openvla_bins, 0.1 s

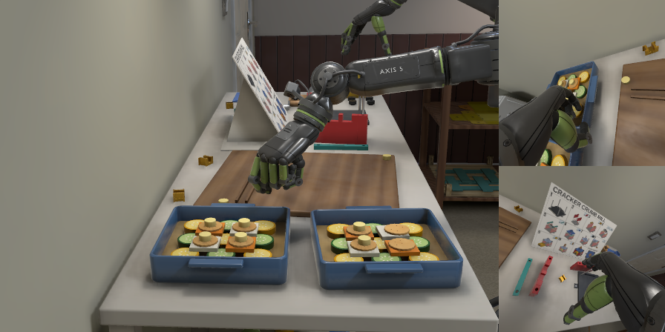R 308 -302 1706, 2 95 31, -88 -13 45, 96, tips 15 -12 123, 21 106 124, 4 106 125, -13 107 122, -28 104 102. L 53 51 1188, 2 95 32, 86 -18 47, 13, tips 18 -27 107, 18 -67 108, 6 -43 74, -10 -41 66, -21 -39 59. Base. Camera 1367, -2 -95 -31

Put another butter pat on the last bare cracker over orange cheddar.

128 128 128 128 128 128 255 128 128 128 128 128 128 128 128 128 128 128 128 128 128 128 118 126 135 128 114 123 36 128 128 128 128 128 128 128 128 128 128 128 128 128 128 128 128 128 128
